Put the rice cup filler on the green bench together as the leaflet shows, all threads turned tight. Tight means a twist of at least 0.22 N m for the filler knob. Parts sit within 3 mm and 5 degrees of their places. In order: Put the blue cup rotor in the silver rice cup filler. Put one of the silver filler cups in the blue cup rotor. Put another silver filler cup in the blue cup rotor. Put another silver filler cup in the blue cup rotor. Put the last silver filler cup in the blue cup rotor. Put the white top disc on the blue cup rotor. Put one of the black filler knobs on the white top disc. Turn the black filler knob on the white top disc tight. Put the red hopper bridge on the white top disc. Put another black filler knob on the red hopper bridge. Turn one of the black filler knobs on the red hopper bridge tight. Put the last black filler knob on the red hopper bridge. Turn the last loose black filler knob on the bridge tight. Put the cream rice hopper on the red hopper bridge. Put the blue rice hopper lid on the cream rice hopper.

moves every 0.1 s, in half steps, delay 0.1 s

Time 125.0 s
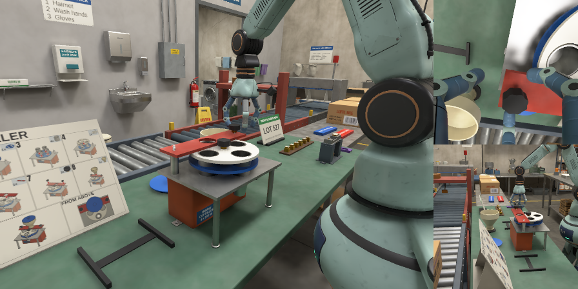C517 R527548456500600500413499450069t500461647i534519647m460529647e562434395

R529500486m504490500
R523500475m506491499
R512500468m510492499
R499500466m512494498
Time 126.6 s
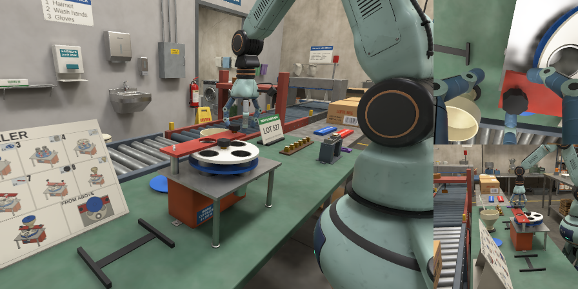C517 R527548456500600499413499451070t500461647i534519647m459532648e562434396

R518500496m509490499
R506500498m511488499
Rm512490498
Rm512492498
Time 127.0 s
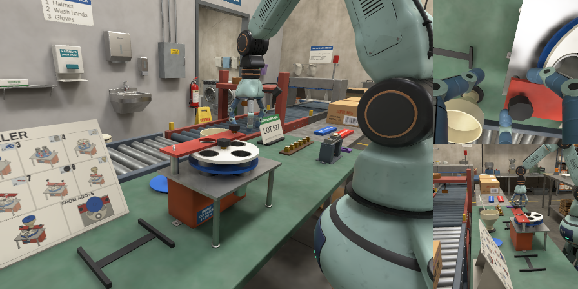C517 R530548456500600500413500451066t500461647i534519647m460522647e564433395

R502500495m511495498
R508500487
R514500478
R508500470
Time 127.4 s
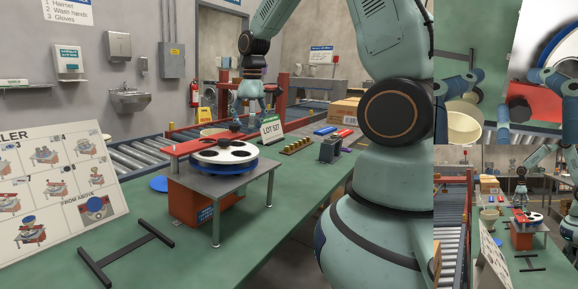C517 R532548454500600500413500451059t500461647i534519647m468513646e565432394

R499500466m503503500
R485500469m501505500
R475502477m500510501
R466502488m497513502
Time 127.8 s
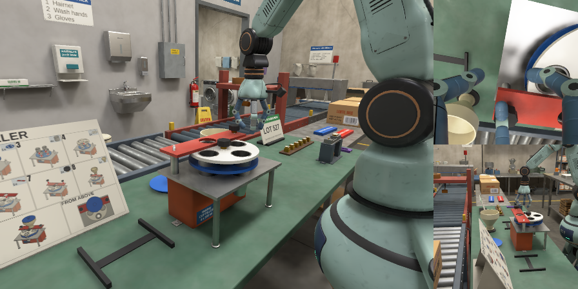C517 R531548448500600500413500451055t500461647i534519647m473509644e566431390

R464504500m492513504
R467504514m488513504
R475504526m485510504
R487504534m483506503
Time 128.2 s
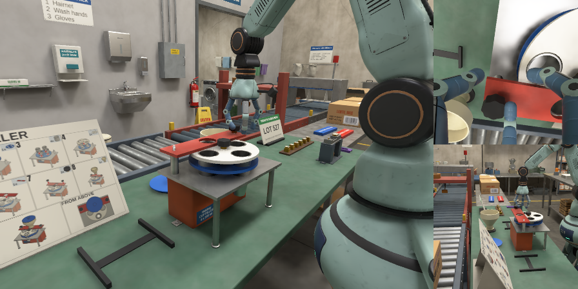C517 R525548448500600500413500451058t500461647i534519647m475523645e564432391

R500502536m486501502
R513500531m490497501
R522500522m498495500
R529500511m504494499
